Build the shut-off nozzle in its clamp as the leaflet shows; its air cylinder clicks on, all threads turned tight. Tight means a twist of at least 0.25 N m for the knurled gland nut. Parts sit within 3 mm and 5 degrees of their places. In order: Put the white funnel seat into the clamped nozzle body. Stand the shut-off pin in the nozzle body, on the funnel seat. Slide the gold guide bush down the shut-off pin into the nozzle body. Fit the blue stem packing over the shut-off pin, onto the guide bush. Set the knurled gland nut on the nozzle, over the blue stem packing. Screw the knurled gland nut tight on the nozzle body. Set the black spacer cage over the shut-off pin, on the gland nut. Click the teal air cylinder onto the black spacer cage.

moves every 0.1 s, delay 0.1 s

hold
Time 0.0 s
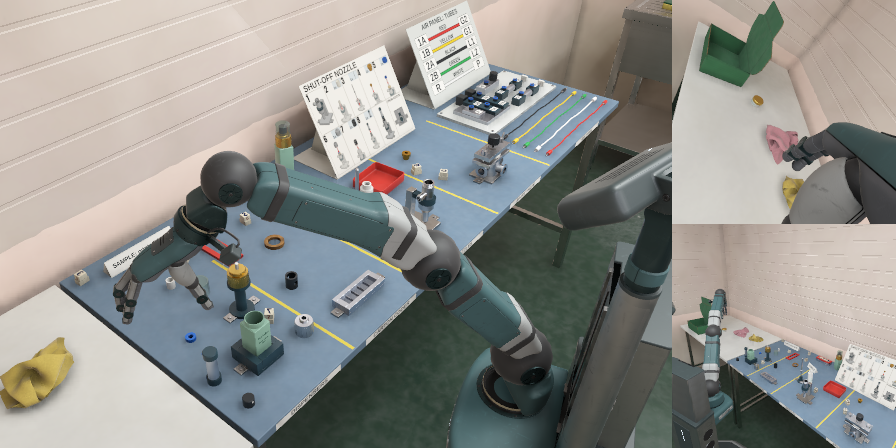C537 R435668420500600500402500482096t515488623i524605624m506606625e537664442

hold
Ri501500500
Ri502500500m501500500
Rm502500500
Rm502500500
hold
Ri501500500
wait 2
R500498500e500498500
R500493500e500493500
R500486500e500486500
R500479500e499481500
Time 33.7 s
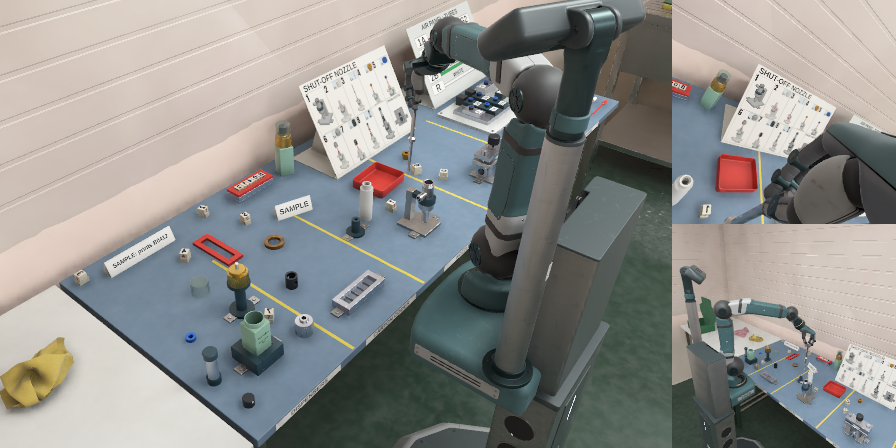C537 R550670594499600500477500597000t517541624i523551624m506557626e582611481

R525519504500506499500
R512517502
R505509501t496509497i500500501m500493497
hold
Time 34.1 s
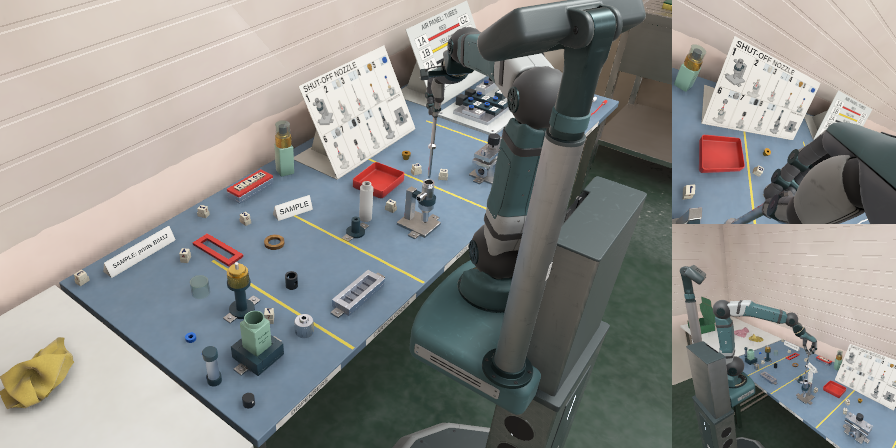C537 R561676595500600500486500599000t517541624i523551624m506557626e581611480

hold
hold
R503506501500501500500
R506513502500502500500
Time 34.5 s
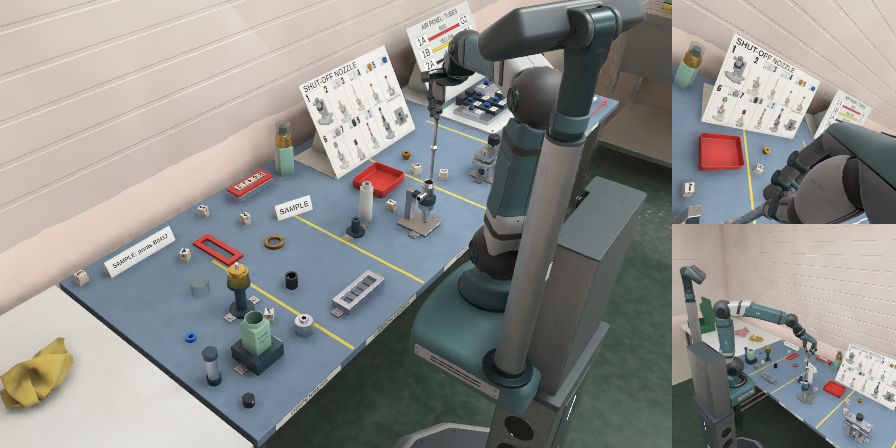C537 R562677595500600500486500599000t516540624i523551625m507558626e581611481

R505520502
R502524501
R500526500
R500526499
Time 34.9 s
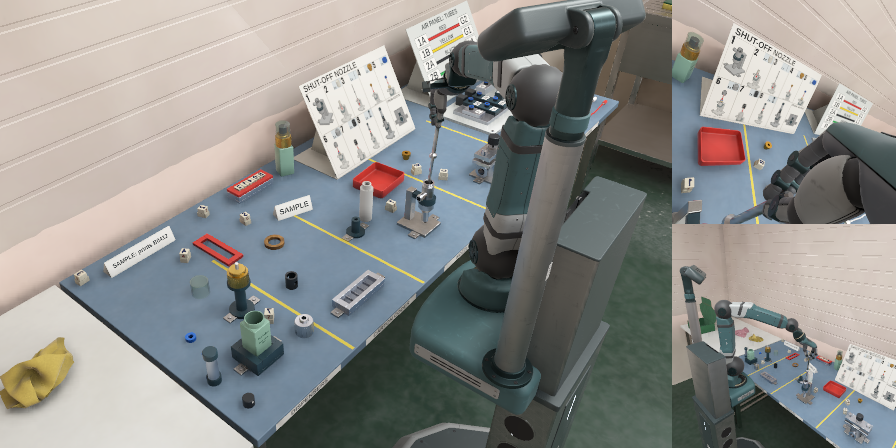C537 R563684596500600500488500599000t515540624i523551625m507558626e581611482

R498524498500499500500
R496521497
R495519497500499500500
R496519497500499500500
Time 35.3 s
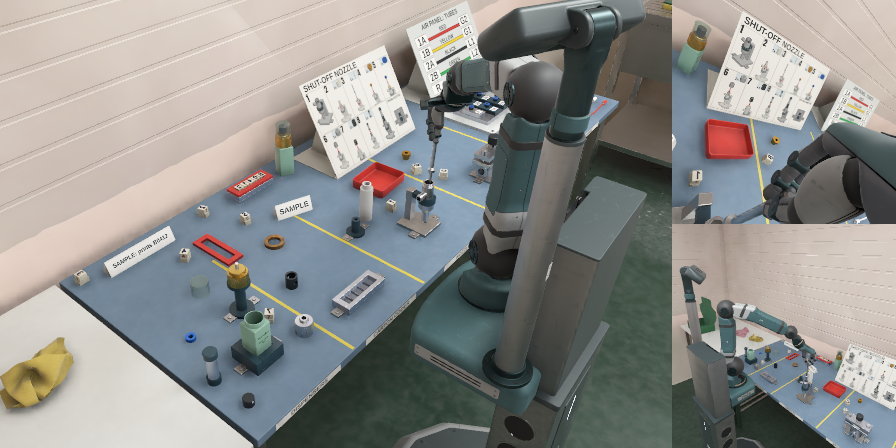C537 R562694595500600500487500599000t515540624i523551625m507558626e580611485

R497520498
R499520499
R500522500
R500523500
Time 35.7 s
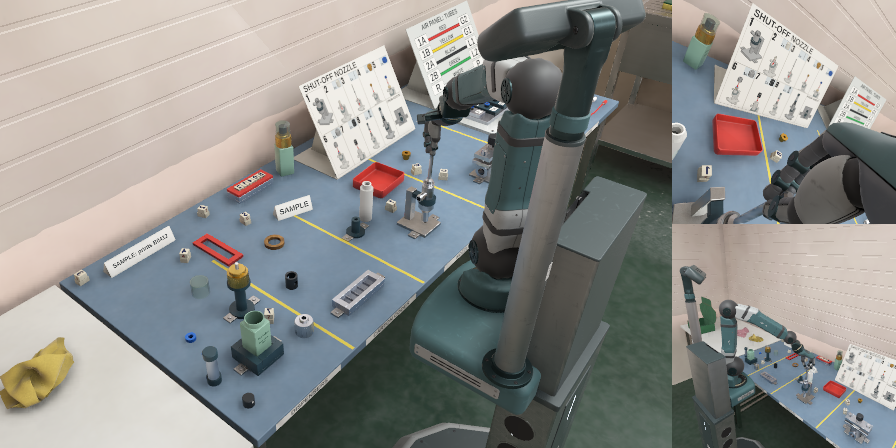C537 R561703595500600500486500599000t515540625i523551625m507558626e580611488

R500520500
R500514500
R500507500
hold
